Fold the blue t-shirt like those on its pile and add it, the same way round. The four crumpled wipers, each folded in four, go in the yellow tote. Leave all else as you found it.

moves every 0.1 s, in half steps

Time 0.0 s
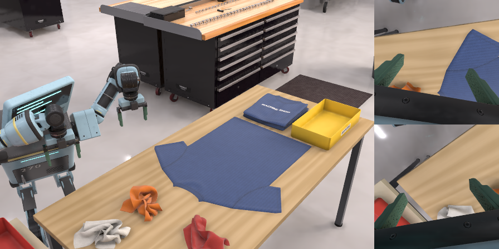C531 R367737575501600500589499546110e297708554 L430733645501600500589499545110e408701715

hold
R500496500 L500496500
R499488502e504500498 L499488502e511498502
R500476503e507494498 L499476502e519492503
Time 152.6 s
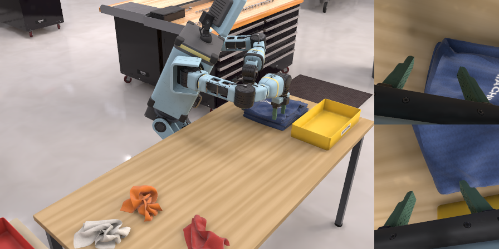C531 R620765713500600500567500574086e562708661 L581765747500600500567500574084e602695818

R497438513e503464503 L502438515
R497434524 L508434534
R495436539 L513436552
R496432547 L517432560
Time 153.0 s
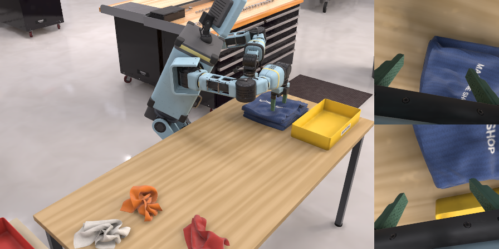C531 R619751718501600500567499574110e564701663 L582751753500600499567500574110e602688827

R496438547 L517436566
R496440547 L517438566
R495438549 L517440566
R496440550 L517440566e485470569
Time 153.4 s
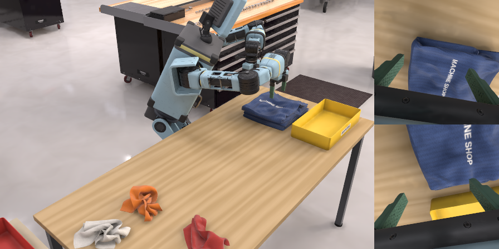C531 R618737728501600500567500574110e568694670 L586738767500600499567501574110e601682842

R497442548 L517440566e482472566
R496440547 L517438566e477472565
R496442547 L517442563e478482561
R497452540 L515452553e481488552
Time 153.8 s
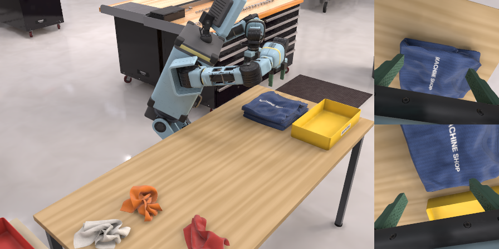C531 R617725739500600500567500574110e571687679 L590725781500600499567501574110e597677857

R497466527 L509466538
R499484513 L505482518
hold
R500500500 L500500500
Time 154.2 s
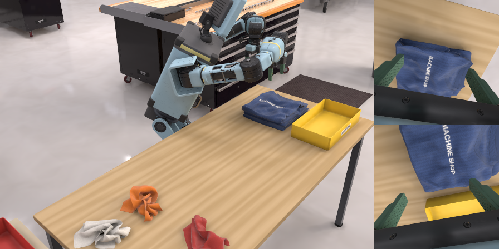C531 R617720743500600500567500574110e572684682 L591720786500600499567501574110e595675862

hold
R499498502 L500500500
R500486500e499494502 L498488499e507508492
R498468499500500497500e496484505 L498470499500500497500e511508491
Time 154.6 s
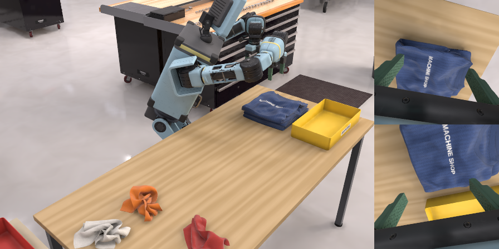C531 R617719743500600500567500574110e572684683 L591719786500600499567500574110e596676862

R499450502e492466509 L498452499e505494491
R499442502e488454511 L497444500e498482490
R497444500498500499500e488458514 L499446502501500498500e495482490
R498450499e487460512 L499450502e491480492
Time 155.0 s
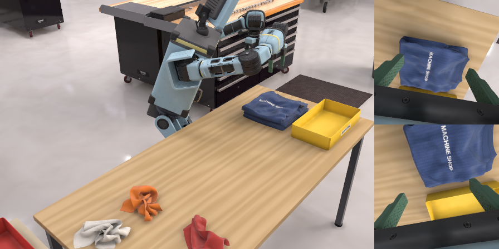C531 R616707743502600500567499574110e570676685 L591708787502600500567499574110e596674860

R500450500e482454514 L498452499e486472495
R500464500e480460514 L498462499e484478497
R502474501502500501500e478464516 L501472498499500502500e481486497
R503490500500500503500e478474518 L504486498500500503500e480496498
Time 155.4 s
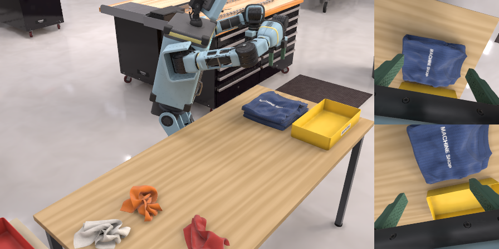C531 R616697743502600500567499574110e566666688 L590698786502600499567499574110e592668859

R504510498500500506500 L506504500502500504500e491514495
L503510500500500503500e501518496
hold
L500492500
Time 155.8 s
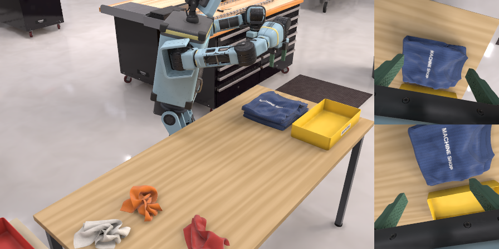C531 R617700742499600500567501574110e565666690 L591700786499600500567501574110e591671858

hold
hold
B499499499
B499496498
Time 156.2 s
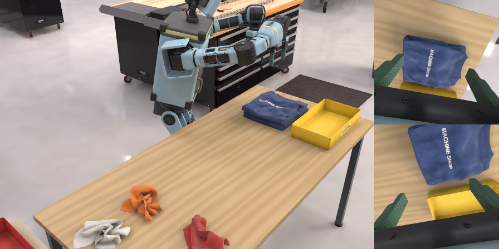C531 R617699742500600500567500574110e565666690 L591699786500600500567500574110e591671858

B498494497
B496491495
B495489493
B494486492
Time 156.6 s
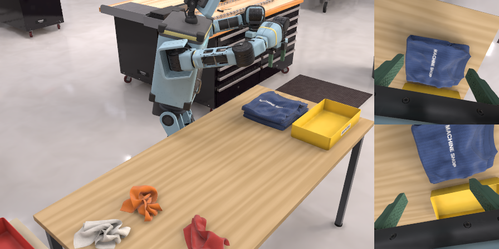C531 R614699737500600500568500573110e561666686 L589699782500600500568500573110e590671853

B493484491
B492482490
B492480489
B491478488
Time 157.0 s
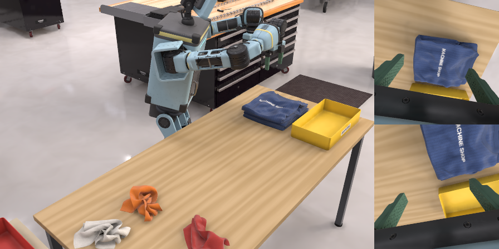C531 R608699727500600500570500571110e554666677 L584699772500600500570500571110e588671843

B489476486
B488474485
B488472484
B487471483
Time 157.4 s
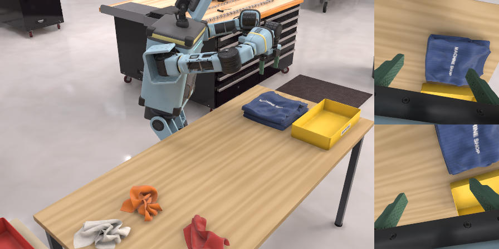C531 R599699712500600500573500568110e542666664 L577699758500600500573500568110e584671829

B486469482
R500500500 B486467481
B485466480
B484465480
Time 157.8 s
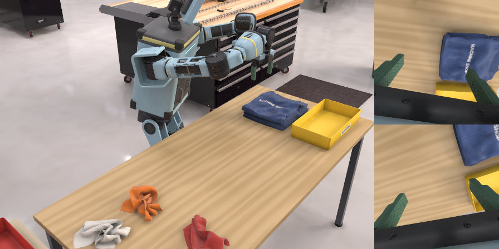C531 R586699694500600500577500564110e527666649 L567699741500600500577500564110e578671812

R500500500 B484463479
B483462479
B483462478
B483462478
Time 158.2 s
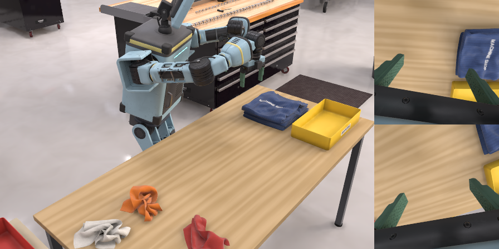C531 R571699674500600500581500559110e509666633 L554699722500600500581500559110e569671792

B482461477
B482460477
B482459477
B482459477
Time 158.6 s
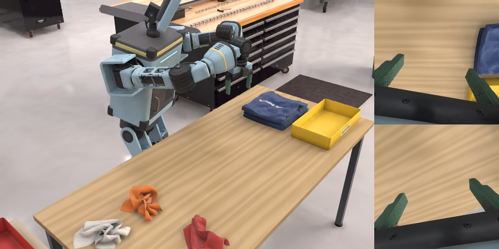C531 R552699654500600500585500553110e488666618 L539699703500600500585500553110e559671772

B482460477
B482460477
B482460477
B482460477
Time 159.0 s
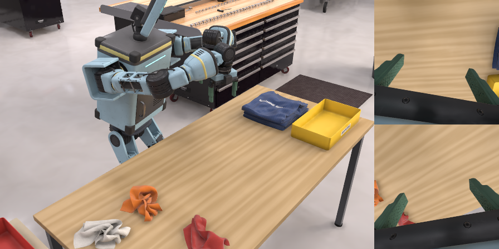C531 R533699635500600500588500547110e465666603 L523699685500600500588500547110e547671752

B483461477
B483462478
B483463479
B484464479
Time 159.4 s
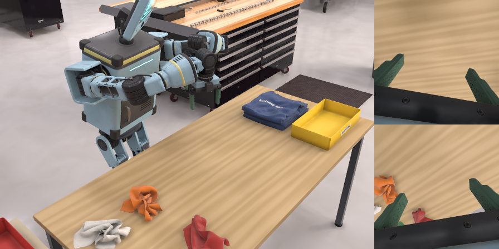C531 R512699618500600500591500541110e443666591 L506699668500600500591500541110e535671734

B485465480
B485466481
B486468482
B486469482
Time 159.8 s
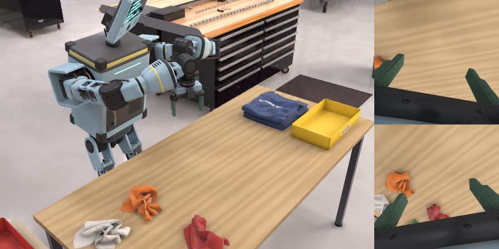C531 R493699604500600500593500536110e423666581 L490699655500600500594500535110e523671718

B487471483
B488473484
B489475485
B490476486
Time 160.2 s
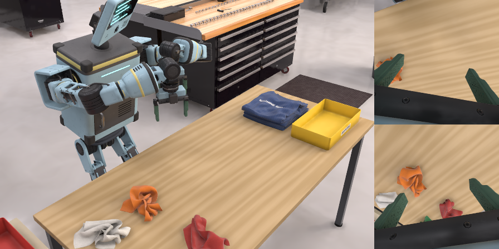C531 R478699593500600500595500531110e406666574 L477699644500600500595500531110e513670706

B491478488
B491480489
B492483490
B493485491
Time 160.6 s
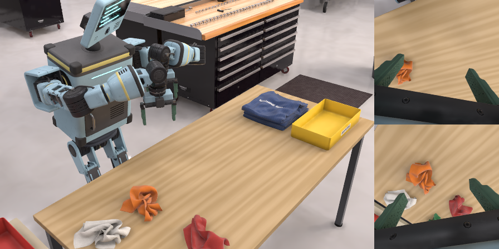C531 R466699586500600500596500528110e394666569 L467699637500600500596500528110e505671698

B495487493
B496490494
B497492496
B498495497
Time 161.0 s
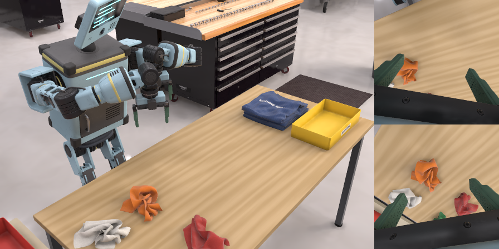C531 R459699583500600500597500526110e387666567 L461699634500600500597500526110e500670694

B499497498
hold
hold
hold
